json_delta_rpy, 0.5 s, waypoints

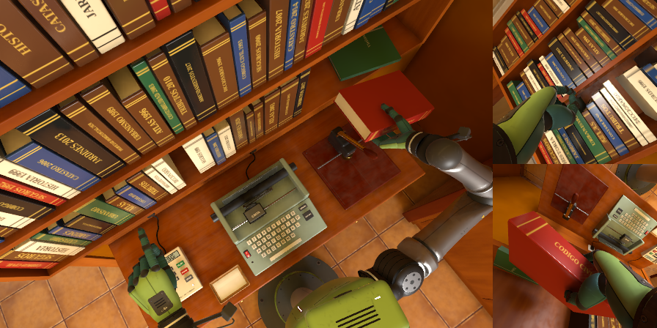R 429 -429 1386, 99 -12 -8, -6 13 -99, 40, tips 15 22 124, 21 78 125, 4 76 125, -12 74 122, -28 84 109. L 430 268 1526, 81 -2 -58, -58 2 -81, 0, tips 33 -78 95, 29 -110 122, 5 -40 64, -10 -38 59, -22 -37 55. Camera 264 84 2252, 28 -13 -95, -56 -83 -6

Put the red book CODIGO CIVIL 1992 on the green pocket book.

{"right": {"position": {"x": 16.8, "y": -102.0, "z": -20.2}, "rotation": {"roll": -12.6, "pitch": -5.1, "yaw": 4.3}, "grip": 0.26, "thumb": {"thumb_x": -7.9, "thumb_y": 25.1, "thumb_z": -8.0}, "index": {"index_x": -0.3, "index_y": -21.8, "index_z": -4.9}, "middle": {"middle_x": 0.7, "middle_y": -12.1, "middle_z": -3.6}, "ring": {"ring_x": -0.3, "ring_y": -4.2, "ring_z": -0.6}, "little": {"little_x": -0.1, "little_y": 0.5, "little_z": 0.0}}, "left": {"position": {"x": -0.6, "y": 0.6, "z": 0.1}, "thumb": {"thumb_x": 0.0, "thumb_y": 0.1, "thumb_z": 0.0}, "index": {"index_x": -0.1, "index_y": 0.4, "index_z": 0.0}, "middle": {"middle_x": 0.0, "middle_y": 0.4, "middle_z": 0.6}, "ring": {"ring_x": 0.2, "ring_y": -0.5, "ring_z": -0.4}, "little": {"little_x": 0.9, "little_y": 0.3, "little_z": 0.0}}}
